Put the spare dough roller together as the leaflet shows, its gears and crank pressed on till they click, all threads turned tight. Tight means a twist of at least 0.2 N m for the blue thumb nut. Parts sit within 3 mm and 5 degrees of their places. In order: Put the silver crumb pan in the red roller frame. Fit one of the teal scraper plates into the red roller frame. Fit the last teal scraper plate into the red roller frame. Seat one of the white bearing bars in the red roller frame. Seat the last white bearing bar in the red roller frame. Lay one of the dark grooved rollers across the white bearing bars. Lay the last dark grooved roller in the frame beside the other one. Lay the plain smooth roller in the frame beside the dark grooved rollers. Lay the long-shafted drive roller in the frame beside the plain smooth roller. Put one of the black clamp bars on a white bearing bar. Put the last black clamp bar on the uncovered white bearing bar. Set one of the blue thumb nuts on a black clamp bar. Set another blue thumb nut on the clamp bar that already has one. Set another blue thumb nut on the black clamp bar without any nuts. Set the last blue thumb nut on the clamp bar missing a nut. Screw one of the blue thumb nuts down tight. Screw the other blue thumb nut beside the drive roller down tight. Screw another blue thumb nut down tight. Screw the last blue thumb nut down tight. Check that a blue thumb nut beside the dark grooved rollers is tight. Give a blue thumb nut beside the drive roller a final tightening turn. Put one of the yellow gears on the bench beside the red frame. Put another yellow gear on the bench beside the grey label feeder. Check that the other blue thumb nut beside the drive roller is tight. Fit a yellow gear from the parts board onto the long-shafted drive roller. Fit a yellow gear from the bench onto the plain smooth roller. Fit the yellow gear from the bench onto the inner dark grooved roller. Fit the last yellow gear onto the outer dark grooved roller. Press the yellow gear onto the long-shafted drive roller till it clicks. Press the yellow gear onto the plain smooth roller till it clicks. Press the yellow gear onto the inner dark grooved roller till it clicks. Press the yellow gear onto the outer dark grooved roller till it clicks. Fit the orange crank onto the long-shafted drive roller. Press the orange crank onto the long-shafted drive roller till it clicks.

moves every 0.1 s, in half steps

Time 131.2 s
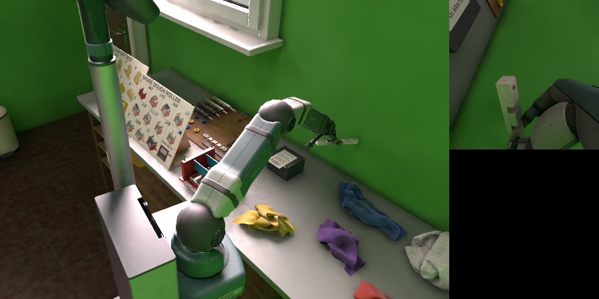C536 R612705547569572505494499600006t514532624i516560625m507545565e533624455

R495496496 B444500501
Rt501507498 B438500500
B435500500
B436500500
B441500500
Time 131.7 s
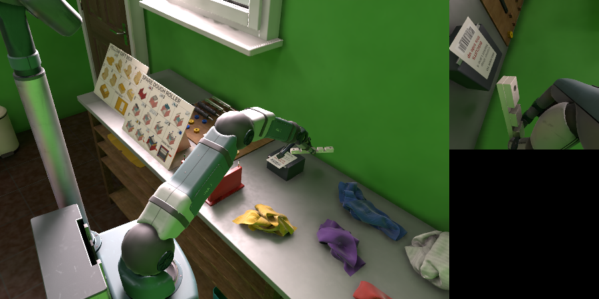C536 R583705531569572505494499600006t514532624i516560625m507545565e506624440

B449500500
B460500500
B472500500
B486500500
Rt502506499
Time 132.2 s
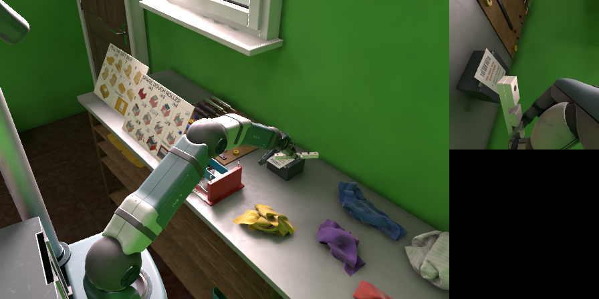C536 R569704523569572505494499600006t514532624i516560625m507545565e489624431

hold
hold
hold
R476500513500496500500
R453506528500492500500
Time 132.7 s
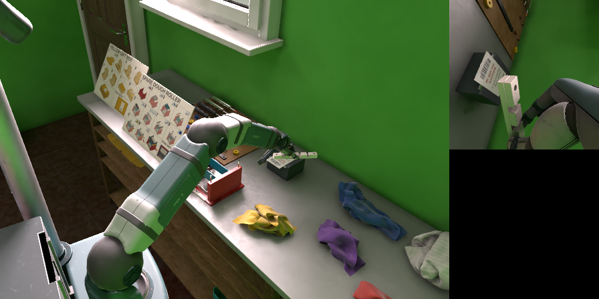C536 R569705524569572506493499600006t515531624i516560625m507545565e489624432

R424508543500488500500
R405508550500484500500
R393510551500482500500
R391512551500482500500
R386512548499482502500
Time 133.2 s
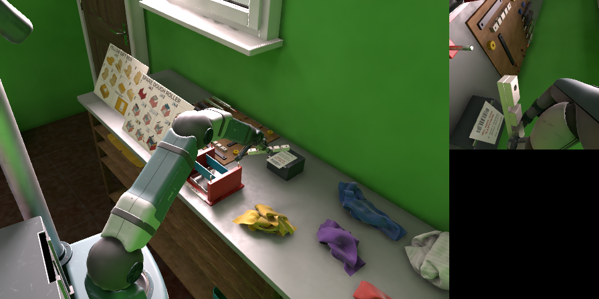C536 R545708537568572515479499598006t515531624i516560625m507545565e480621436

R383512545499482502500
R383510542500482500500
R381512538500482500500
R381510532500482500500
R379512528500482500500
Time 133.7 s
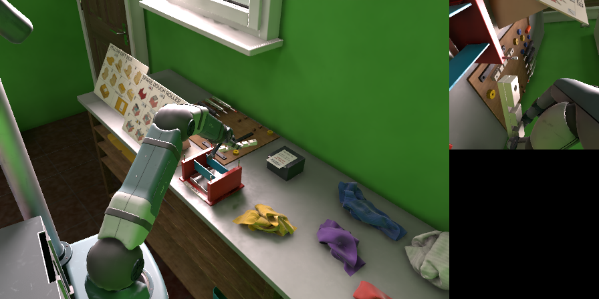C536 R515711547565572525464500593006t515531624i516560625m507545565e469620441

R379512525500482500500
R378512523500482500500
R379512515499482502500
R385510512500482500500
R405508506500486500500
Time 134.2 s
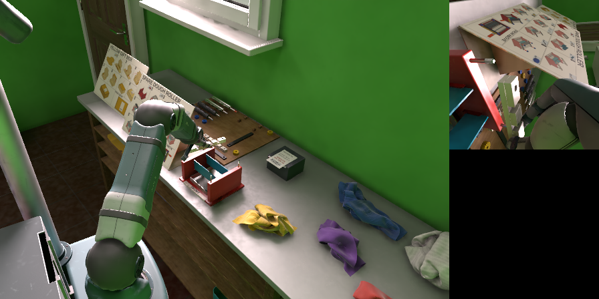C536 R483714553559572536448500585006t515531624i516560625m507545565e457618443

R431506504500490500500
R462504502
hold
R496498502500500500500
hold
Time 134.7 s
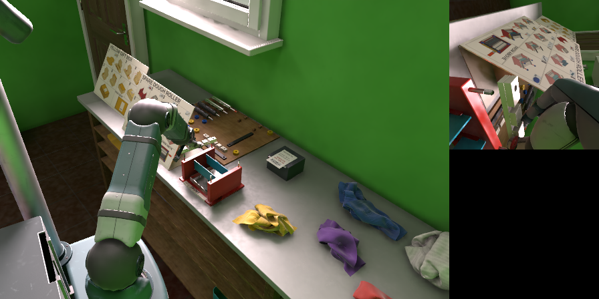C536 R476715553558572538445500583006t515531624i516560625m507545565e453618444

R498498496
R502494476
R506488453500502500500
R510482427500504500500
R511478410499504502500
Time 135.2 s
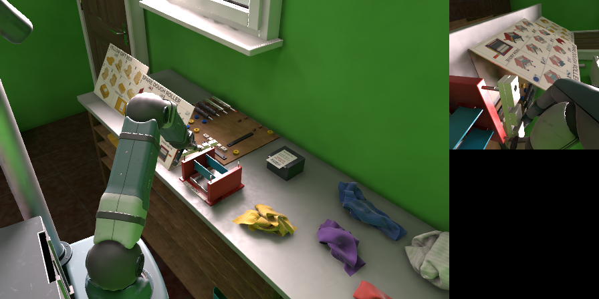C536 R477712542558572538446500584006t515531624i516560625m507545565e453611439

R510476401499506502500
R511476404t501507498i501495499
R508482420500504500500
R505486441
R505494470
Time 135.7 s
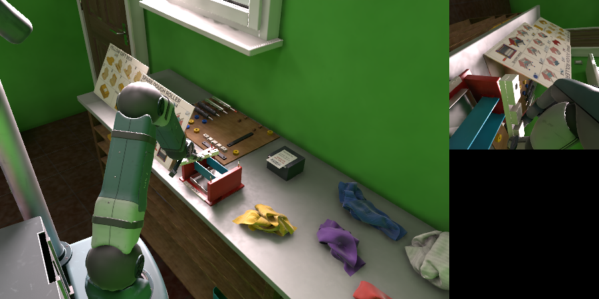C536 R478707522559572536449499586006t515532624i516561626m507545565e453598427

hold
R504500498
hold
B500500501
B500500510
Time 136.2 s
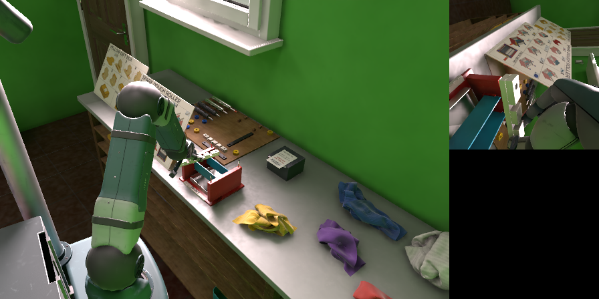C536 R478707522559572535449500586006t515532624i516561626m507545565e453598426

B500500528
R497500500 B500500547
R496498502 B500500559
R497498500 B500500563
B500500559
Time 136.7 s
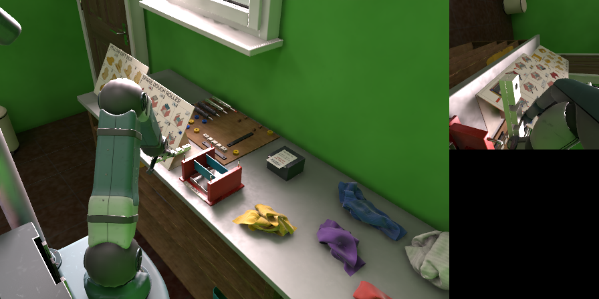C536 R452707528553572544436500577006t515532624i516561626m507545565e443598429

Ri501493498 B500500548
B500500530
R503500500 B502500512
R504500499 B512500501
B527500498
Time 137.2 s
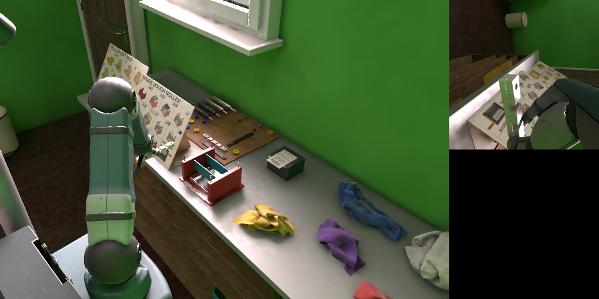C536 R438707531549572550429500570006t515532624i516561626m507545565e438598431

B542500499
B553500499
B559500500
B561500500
B558500500
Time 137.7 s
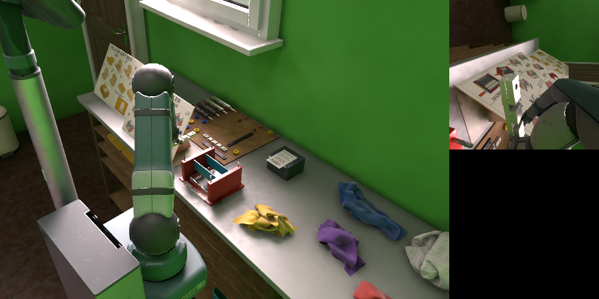C536 R459707551548572549429500570006t515532624i516561626m507545565e457598450

B549500500
B537500500
B522500500
hold
hold
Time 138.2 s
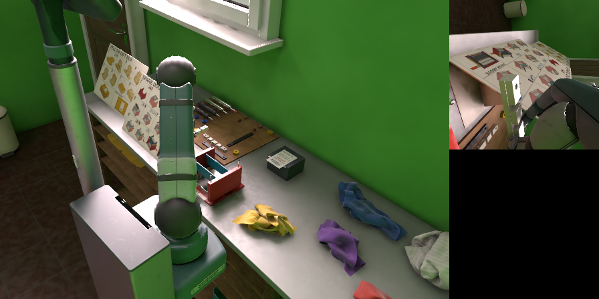C536 R469707560548572549429500570006t515532624i516561626m507545565e469598461

hold
R500500500500500500500
hold
hold
hold
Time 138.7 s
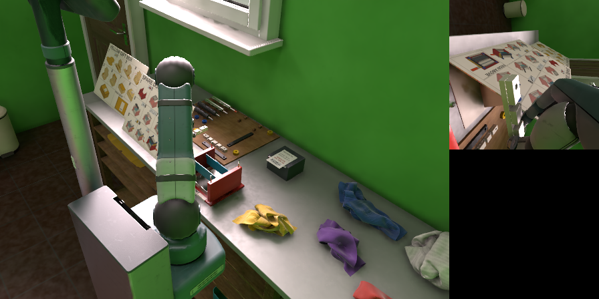C536 R469707560548572549429500570006t515532624i516561626m507545565e469598461

R502498499
hold
hold
R515516487500502500500
R530532474500506500500
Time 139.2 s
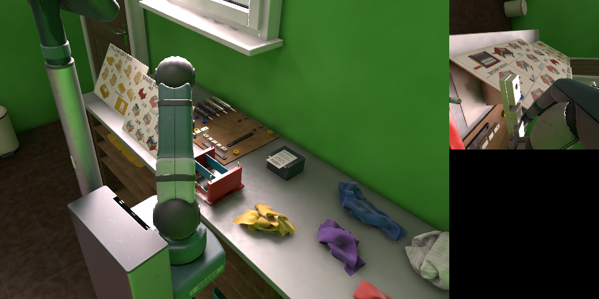C536 R471709558549572549430500571006t515532624i516561626m507545565e469598461

R539538468500508500500
R534534471500506500500
R521522481500504500500
R509508491
hold
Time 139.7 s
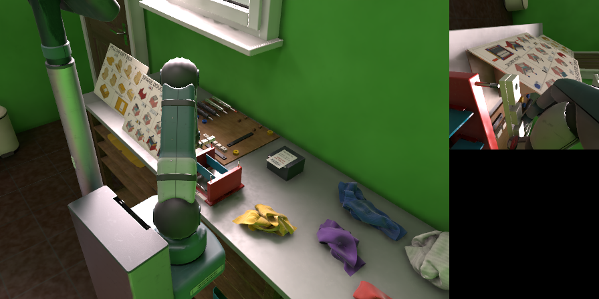C536 R476715553551572547433500574006t515532624i516561626m507545565e471599463

hold
R503500500500498497500
R503502500500496493500t501505499i500494498
R502510499501496494500t501504499
R500518500i501495499m500500501
R500524500i501496499
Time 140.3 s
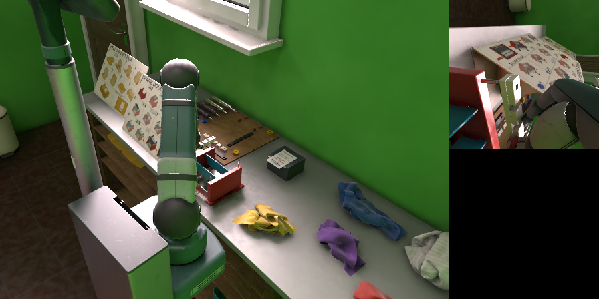C536 R477717554552570548431501572006t516531624i515560625m507545565e471601465

R500526500m500500502
R500526500t500504499i500496499
R500524500
R500520500
R499518498
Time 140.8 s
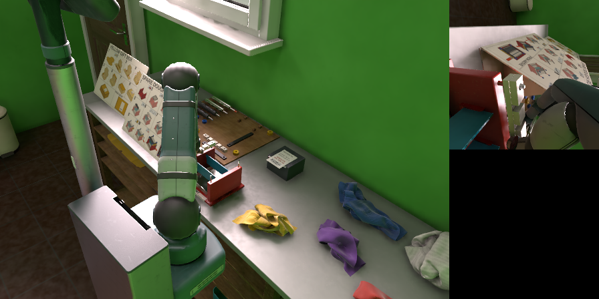C536 R477723554552571548431501572006t515532624i515561626m507544567e471605469

R500512500m500499501
R500504500
hold
hold
Rt500502500i500498500
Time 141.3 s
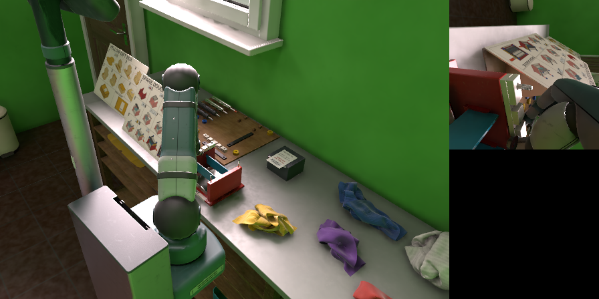C536 R477725554552570548431501572006t515532624i515561626m507543568e471606469

Rt501500500i500499500
Rt500498500i500502500
Rt500496500i500504500
Rt500494500i500507500m500500502
Rt500497500i500505499
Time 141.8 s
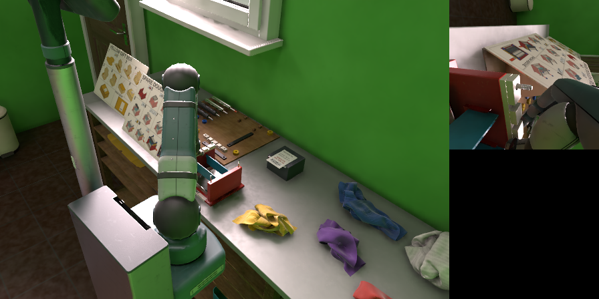C536 R477725554552570548431501572010t516529624i515564626m507544568e471606469

Rm499501503
Rm499500502
Rm500500502
Ri500499500m500500502
Rm500500502
Rm500500502
Rm500500502
R502486499
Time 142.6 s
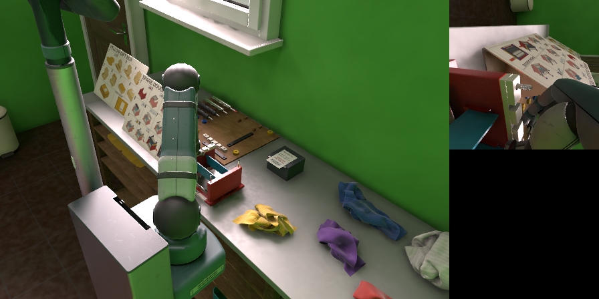C536 R477725554552570548431501572014t516526624i516567625m506543573e471606469

R504462499
R527450493499510506500
R568460482497526517500
R603472472496540525500
R618480463495546528500
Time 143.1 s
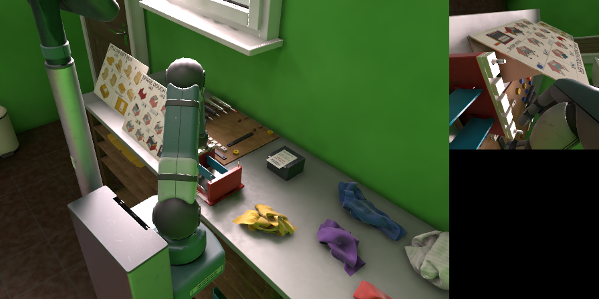C536 R488716550551576539443496582014t516526624i516567625m506544574e476599462

R620482455496548529500
R621484449499550530500
R622484444499552530500
R620484438501554529500
R617484430502554530500
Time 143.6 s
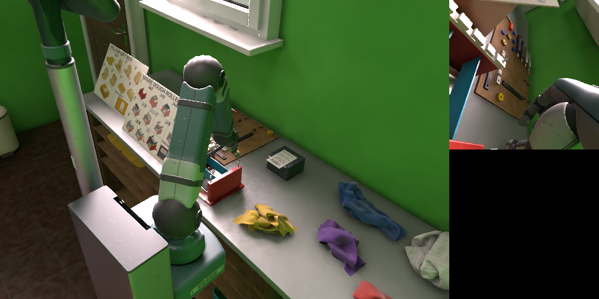C536 R515713538542589518482488598014t516526624i516567625m506544574e488593453

R614484425503556529500
R610486420505556528500
R604486415507554527500
R589486421506548523500
R569490435505540518500
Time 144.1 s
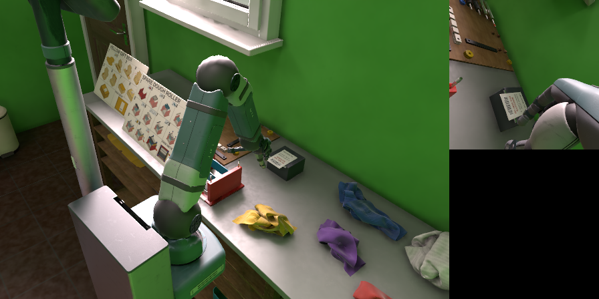C536 R542709517522597507536486592014t516526624i516567625m506544574e496589442

R545494456504526512500
R523498477
hold
R503498498500500500500
hold
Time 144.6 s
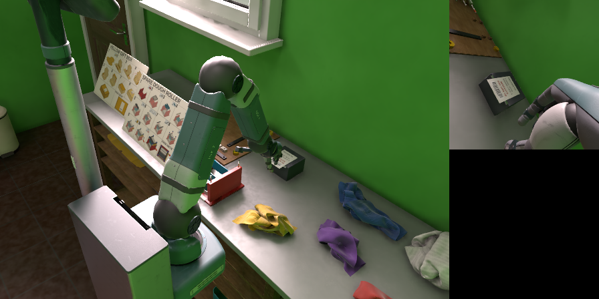C536 R547708511517598506548487587014t516526624i516567625m506544574e497588440

R503500500500500500500
B500500502
B500500506
B500500514
B500500522
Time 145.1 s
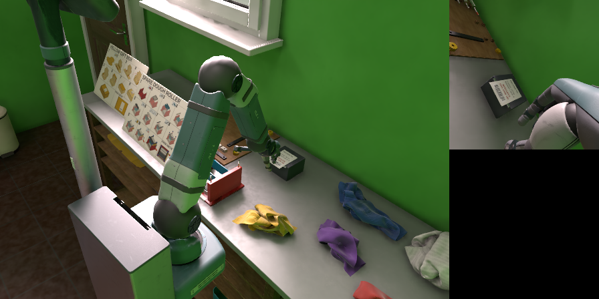C536 R545708513517598506546487588014t516526624i516567625m506544574e496588440

B500500530
R498500501 B500500536
B500500543
B500500549
B500500556
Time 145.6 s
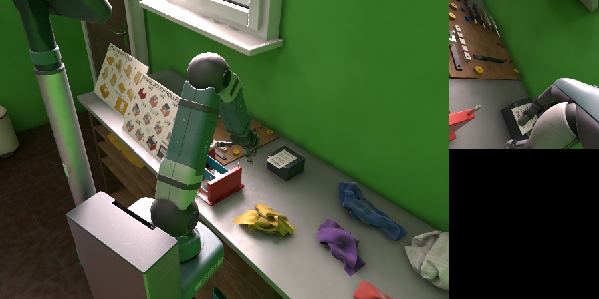C536 R529708523516598508534487593014t516526624i516567625m506544574e490588445

B500500562
B500500567
R497500499 B500500571
B500500575
B500500580
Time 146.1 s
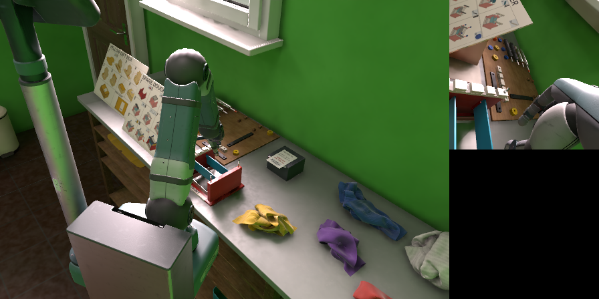C536 R492708536513598512508487599014t516526624i516567625m506544574e477588450

B500500583
B500500585
B500500587
B500500588
B500500589
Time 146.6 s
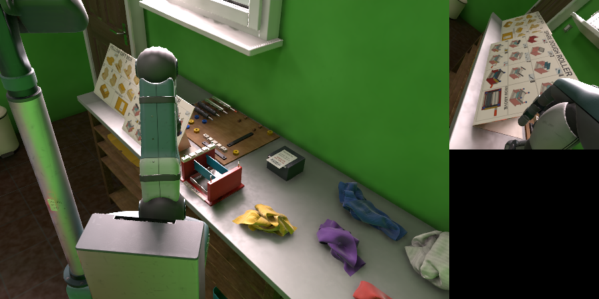C536 R447708539509598516477487596014t516526624i516567625m506544574e460588453

B500500589
B500500589
B500500587
B500500585
B500500581
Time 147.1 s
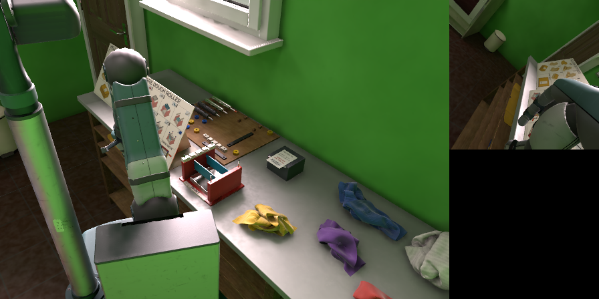C536 R403708528504598518449487585014t516526624i516567625m506544574e442588449

B500500578
B500500574
B500500571
B500500566
B500500560
